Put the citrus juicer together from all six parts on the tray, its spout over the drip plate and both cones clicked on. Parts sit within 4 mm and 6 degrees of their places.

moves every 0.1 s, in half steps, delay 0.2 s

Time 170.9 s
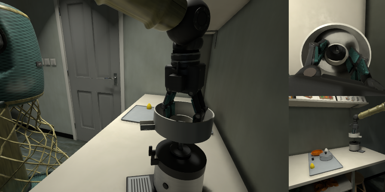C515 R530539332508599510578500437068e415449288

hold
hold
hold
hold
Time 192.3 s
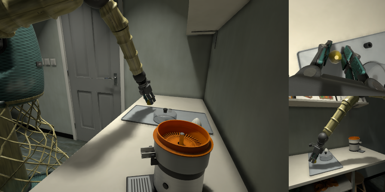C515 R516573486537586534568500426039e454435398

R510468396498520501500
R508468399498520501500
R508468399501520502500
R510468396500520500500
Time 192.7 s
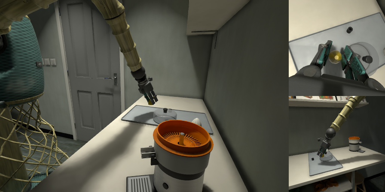C515 R518565463542586528556500417039e452427380

R510468396498520501500
R508468399498520501500
R508468399498520501500
R508468399500520500500
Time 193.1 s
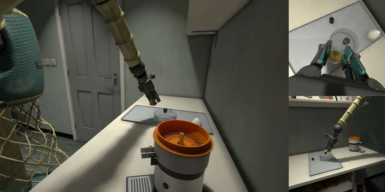C515 R519558441546586522543500410039e447421362

R508468399501522502500e467472441
R508468399498522501500
R510468398498520501500
R508468399498520501500
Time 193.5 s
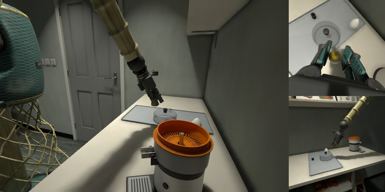C515 R521551418548586515528501404039e440415346

R508468399500520500500
R510468398500520500500
R510468396498520501500
R508466399498522501500e461480456
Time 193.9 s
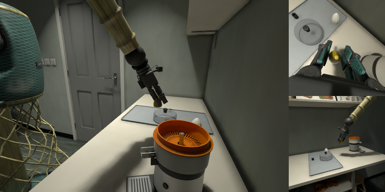C515 R522544395550586507513501401039e431411333

R509466401498522501500e462484458
R508466399498520501500e461490456
R508470399500520500500e460492454
R508476397500522500500
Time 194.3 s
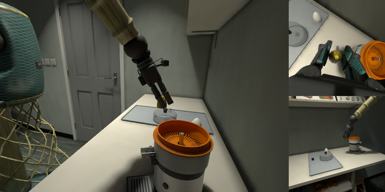C515 R524537372550587499497500400039e422408321

R508484397498520501500
R509498407498518501500
R508510420500518500500
R506514444500512500500
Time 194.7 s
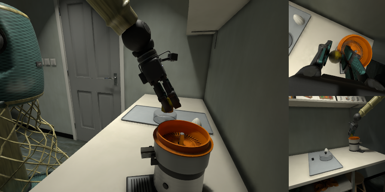C515 R525532349549587492482501402039e414408311

R502510466498508501500
R500504487
hold
hold
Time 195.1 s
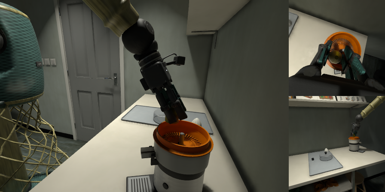C515 R526535338548587487474500403039e412411306

hold
hold
hold
hold
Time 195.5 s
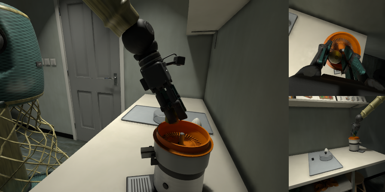C515 R526535338548587487474500404039e412410306

R499496504
hold
hold
R498500501
hold
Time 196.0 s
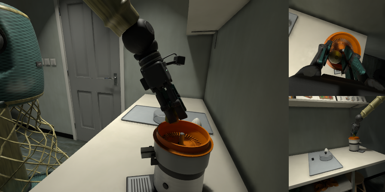C515 R526535338548587487474500403039e412410307

R503498495
R511498482
R520504469
R525514461502500499500
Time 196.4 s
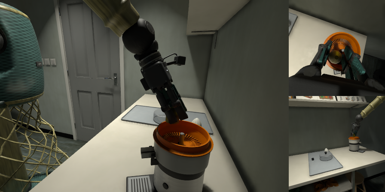C515 R527535337548587487474500403039e412411306

R523520468
R512524484
R501526497
R497530503
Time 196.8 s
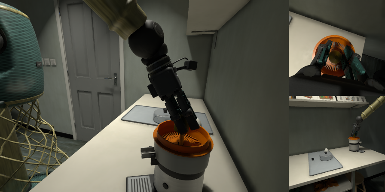C515 R532539330548587488474501403039e413416303

R497530505
R499528503
R500518500
hold
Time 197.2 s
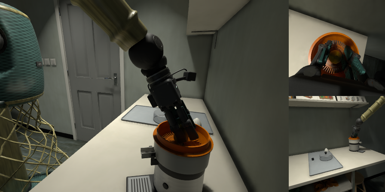C515 R532546330548587488474501403039e416418304

hold
hold
R499500503
R500500500501500502500
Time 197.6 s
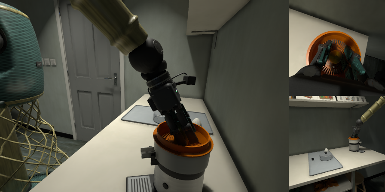C515 R532547330548587488474501403039e417419305

R498500501501500502512
hold
hold
hold
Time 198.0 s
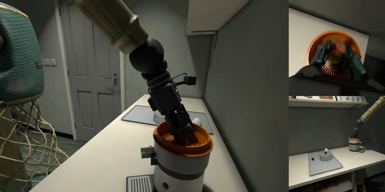C515 R531548330547587488474501403049e417420305

R501488502
R503472501
R504464499498500501500
R502466499
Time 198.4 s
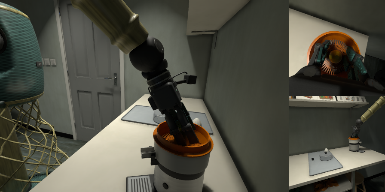C515 R532546330547587488474501403051e417419304

R503474501
hold
hold
hold
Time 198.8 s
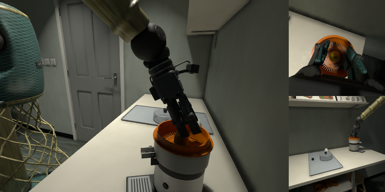C515 R532540329547587487474500403051e415417304

R498498501499500498472
hold
hold
hold
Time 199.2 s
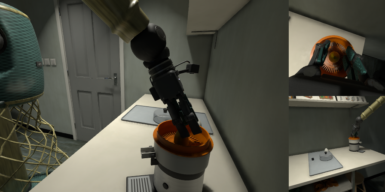C515 R532540329548587487474500403041e415417304

R501500502
hold
R501504502
R501514502
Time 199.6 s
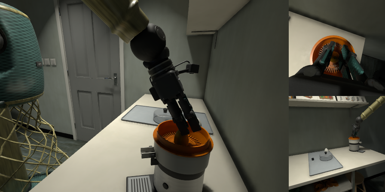C515 R533540329548587487474500403023e415417304

R502528499e516508510
R503540497
R503550497501500502497
R505560494
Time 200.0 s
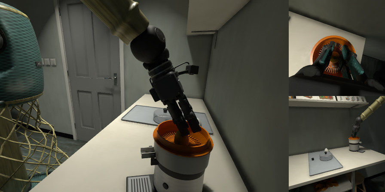C515 R533541330548587487474500403025e416417305

R505564494
hold
hold
hold
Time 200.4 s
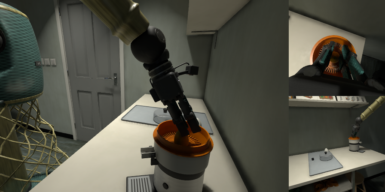C515 R533541330548587486474499403025e417417306

hold
R505546494
R503526495
R501488497
R501448504
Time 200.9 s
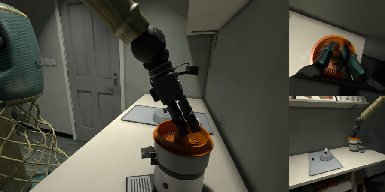C515 R533541330547587487474499403025e417417306

R511426530499494498500
R521432560499488498540
R533476580500484500540
R544514587499482498540
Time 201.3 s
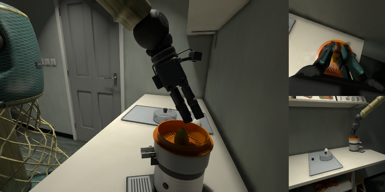C515 R535531333548587489477500403021e413414304

R548534592499482498540
R544532589499482498540
R543534583501482497540
R543534585501482497528
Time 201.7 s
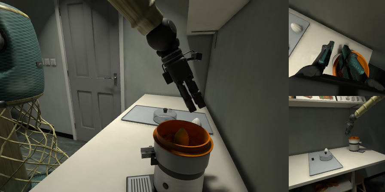C515 R545533353550587495490499400038e422416313

R544532589501482497500
R543530589501482497500
R542530587499480496500
R543532585501480496500
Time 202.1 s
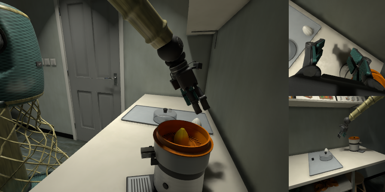C515 R555541371551586502504500400078e434423324

R544534587501482497500
R544534587501482497500
R544532587501482497500
R543532585501482497500
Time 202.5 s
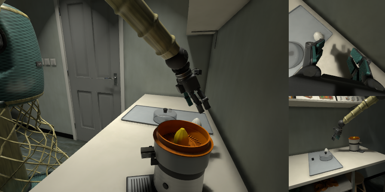C515 R565548391551586509518500402078e444433335

R542540581501482497500
R539548578501482496500
R535550566501486496500
R527546554501488497500
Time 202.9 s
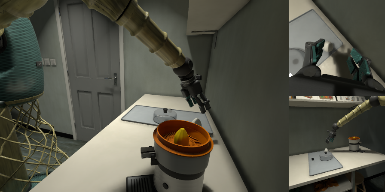C515 R575556409550585516531500405078e453447346

R518534536501492497500
R511520522501496497500
R505508509
R501502504
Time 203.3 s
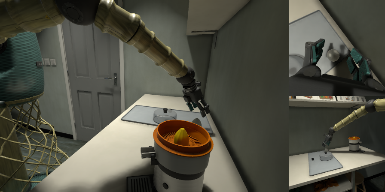C515 R580566420549585521539500408078e458461355

hold
hold
R500514500
R500530500
R500550500
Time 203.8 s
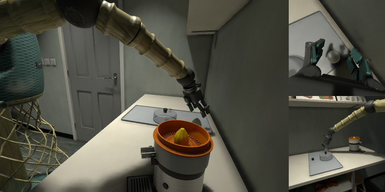C515 R581566420549584521539500408078e458462356

R500560500e505532517
R500560500
R501546502
R498536501
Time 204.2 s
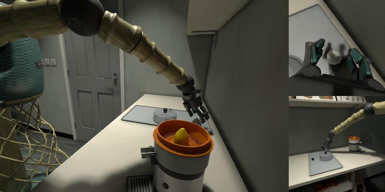C515 R581576420549585521539500408078e459469358

R500522500
R498512501
hold
hold
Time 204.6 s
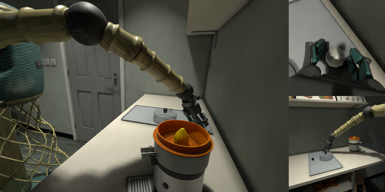C515 R581585420549584521539500408078e460475360

R498498501500500500462
hold
hold
hold
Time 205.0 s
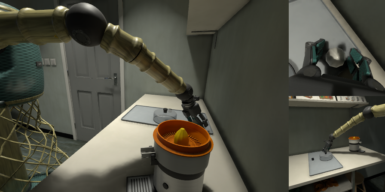C515 R581585420549584521539500408078e460475360

hold
hold
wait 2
R500480500
R497458499
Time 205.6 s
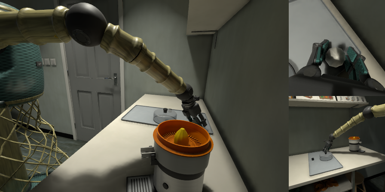C515 R581585420549584521539500408058e460475360

R490430488498502501500
R479416473498506501500
R466418452500512500500
R452434433501516502500
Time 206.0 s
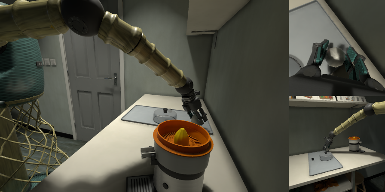C515 R580575418550584520538500407058e459468358

R446446422501516502500e466404452
R446452421501518502500e464408459
R445454419499518503500
R446454421499518503500
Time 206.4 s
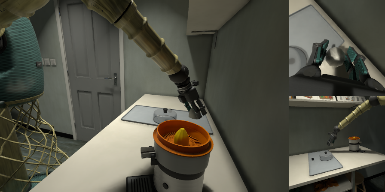C515 R569561403552584515527500404058e453446348

R445454419498520501500
R445454419498520501500
R445454419499518503500
R445454419499518503500
